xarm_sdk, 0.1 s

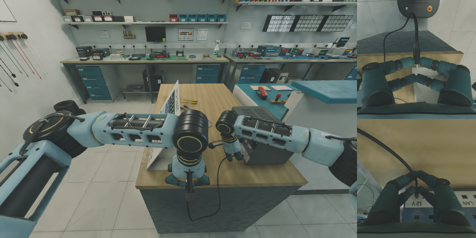R 498 -243 871, 3 -34 -94, 100 6 0, 0, tips 18 -3 132, 19 7 132, -19 9 131, -19 -9 131. L 333 -20 969, 5 0 -100, 0 100 0, 5, tips 19 11 108, 19 -11 108, -19 -6 107, -19 6 107. Base. Camera 141 1 1356, 80 2 -60, 2 -100 0
right.set_servo_cartesian([498.4, -243.4, 871.5, 179.8, 19.9, 93.6])
right.set_gripper_position(0)
right.move_thumb(18.2, -3.1, 131.7)
right.move_index(18.6, 6.8, 132.5)
right.move_middle(-18.6, 8.9, 130.6)
right.move_ring(-18.6, -8.7, 130.8)
left.set_servo_cartesian([332.8, -20.0, 969.5, 179.8, 3.0, -180.0])
left.set_gripper_position(42)
left.move_thumb(18.7, 11.0, 107.8)
left.move_index(18.6, -10.7, 107.9)
left.move_middle(-18.6, -6.4, 107.3)
left.move_ring(-18.6, 5.8, 107.4)
base.move(0.0, 0.0, 0.0)

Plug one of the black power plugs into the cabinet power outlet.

right.set_servo_cartesian([498.8, -247.3, 871.7, 179.8, 19.9, 93.5])
right.set_gripper_position(3)
right.move_thumb(18.2, 14.8, 121.8)
right.move_index(18.6, -20.3, 116.4)
right.move_middle(-18.6, -14.0, 117.7)
right.move_ring(-18.6, 14.2, 117.8)
left.set_servo_cartesian([332.8, -19.6, 969.5, 179.8, 3.0, -180.0])
left.set_gripper_position(0)
left.move_thumb(18.7, 8.4, 106.4)
left.move_index(18.6, -6.4, 105.4)
left.move_middle(-18.6, -3.4, 105.0)
left.move_ring(-18.6, 2.5, 105.0)
base.move(0.0, -0.1, 0.0)
